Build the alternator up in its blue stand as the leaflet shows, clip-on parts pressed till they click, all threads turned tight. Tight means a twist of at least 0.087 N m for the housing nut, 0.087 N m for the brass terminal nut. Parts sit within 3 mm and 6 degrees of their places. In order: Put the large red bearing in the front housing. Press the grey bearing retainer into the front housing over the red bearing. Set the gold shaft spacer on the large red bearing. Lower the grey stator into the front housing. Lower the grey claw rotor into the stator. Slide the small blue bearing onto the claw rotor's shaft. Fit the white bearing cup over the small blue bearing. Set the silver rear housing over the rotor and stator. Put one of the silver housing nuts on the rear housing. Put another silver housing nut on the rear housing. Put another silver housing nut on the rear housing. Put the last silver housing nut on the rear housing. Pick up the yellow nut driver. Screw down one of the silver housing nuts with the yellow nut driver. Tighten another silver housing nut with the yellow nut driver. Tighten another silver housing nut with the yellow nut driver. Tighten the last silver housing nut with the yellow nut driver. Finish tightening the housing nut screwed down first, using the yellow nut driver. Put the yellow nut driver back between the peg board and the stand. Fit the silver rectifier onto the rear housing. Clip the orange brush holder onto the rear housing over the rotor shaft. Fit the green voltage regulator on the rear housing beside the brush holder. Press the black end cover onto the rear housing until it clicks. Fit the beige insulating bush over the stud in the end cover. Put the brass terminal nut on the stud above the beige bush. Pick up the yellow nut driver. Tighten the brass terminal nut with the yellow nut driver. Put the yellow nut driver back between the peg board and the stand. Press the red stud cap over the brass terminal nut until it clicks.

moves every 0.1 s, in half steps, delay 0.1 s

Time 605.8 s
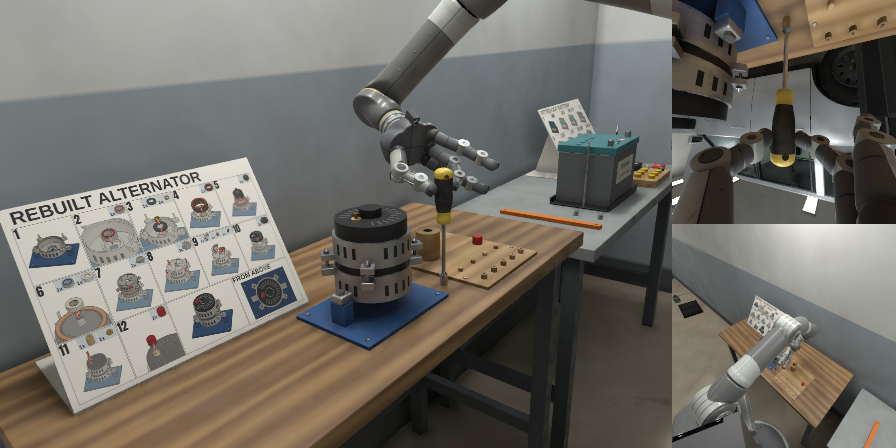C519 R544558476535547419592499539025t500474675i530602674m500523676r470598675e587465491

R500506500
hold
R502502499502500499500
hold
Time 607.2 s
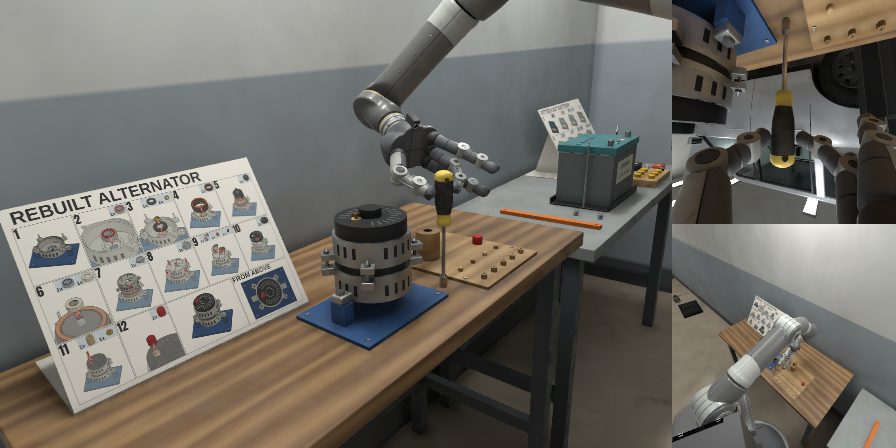C519 R544559476535548419592498539035t500469675i530604673m500527677r470600675e587465490

Ri500514489m500504501r500515490
Ri500511491r500510492
Rr500510492
Rt500499500m500501500
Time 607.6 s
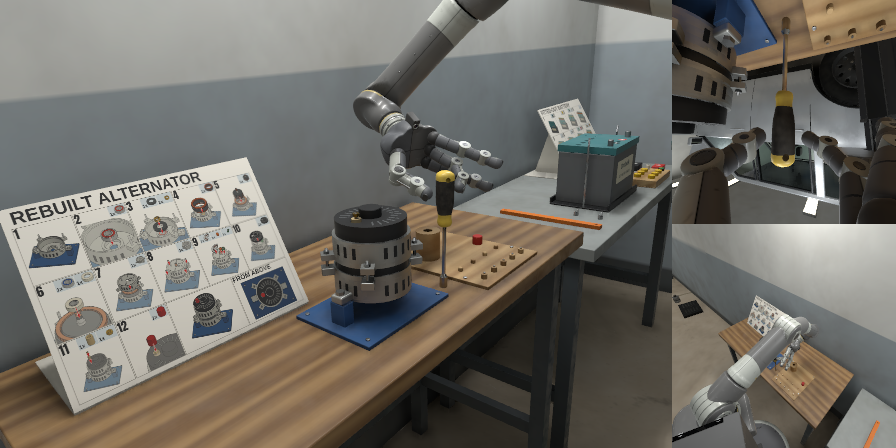C519 R544559476535548419592498539048t500463676i530620661m500534678r470618663e587465490

Ri500502498r500505496
R499498498504502501500r500505496
R499498498509502503500r500505496
R501496497514502504500e509464489
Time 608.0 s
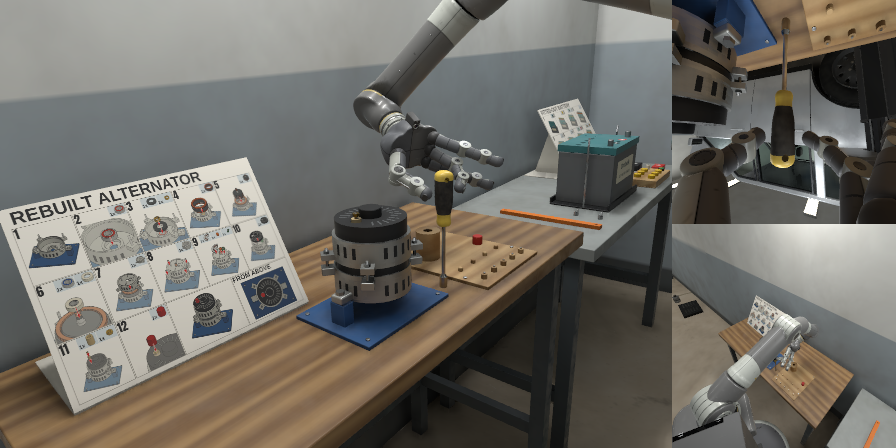C519 R544559476534549419593498538049t500463676i530624657m500535678r470621660e587464490

R501496497521504506500
R501494497526504508500
R503494495530506509500
R503494495532506508500
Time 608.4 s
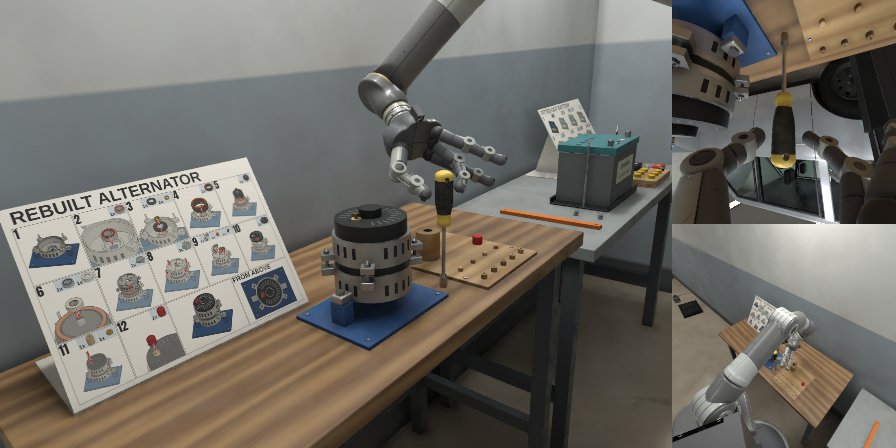C519 R544558475529564428594497535049t500463676i530624657m500535678r470625657e590449483

R503494497532506508500
R501494497533506510500
R501494496533504510500
R503494495532504508500
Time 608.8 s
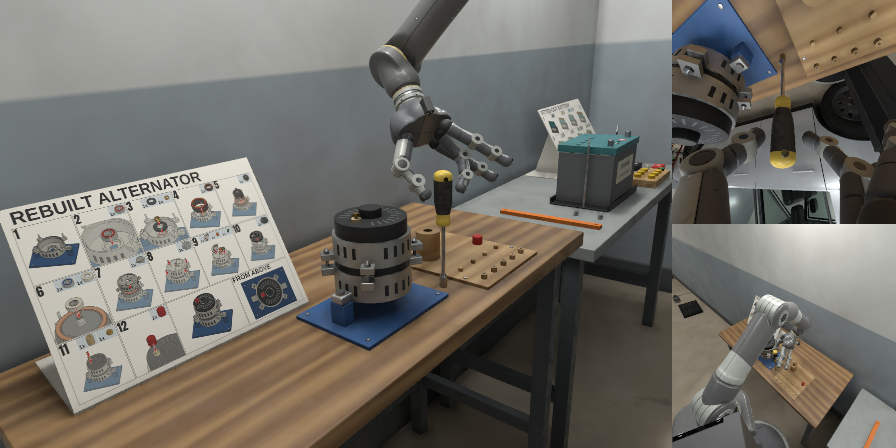C519 R545558475520581445596496529049t500463676i530624657m500535678r470625657e594434472

R502494493532506508500
R502496493533506510500e528450451
R502496493533504510500
R503496495532506508500
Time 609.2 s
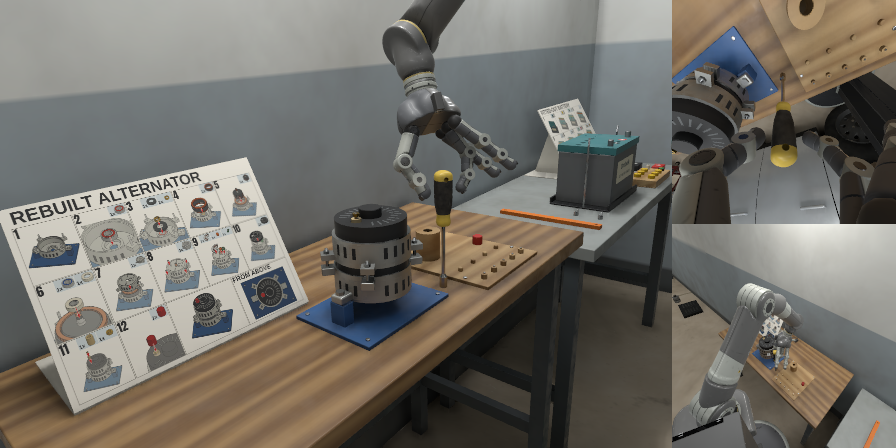C519 R545557474511593466597497524049t500463676i530624657m500535678r470625657e600423461

R502498493532506508500
R502498493532504508500
R502496493528504508500
R501498496523504505500
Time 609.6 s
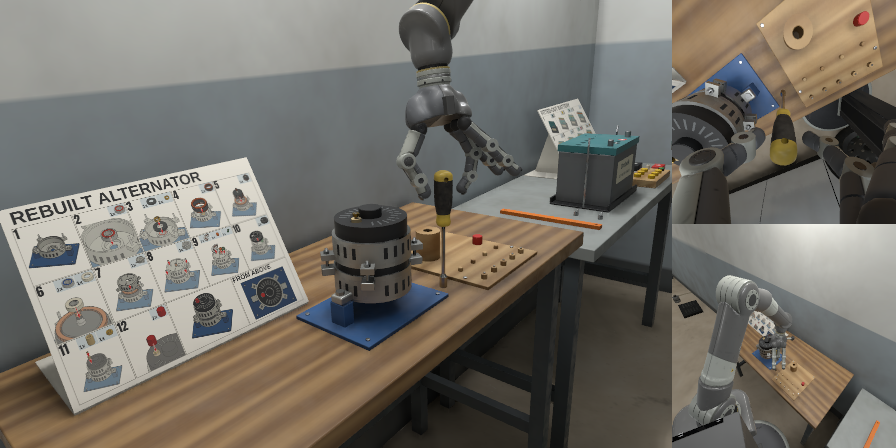C519 R545557473504599486598498520049t500463676i530624657m500535678r470625657e603418451

R501500497516504505500
R501500497511502503500
R499498498507500502500
R499500498
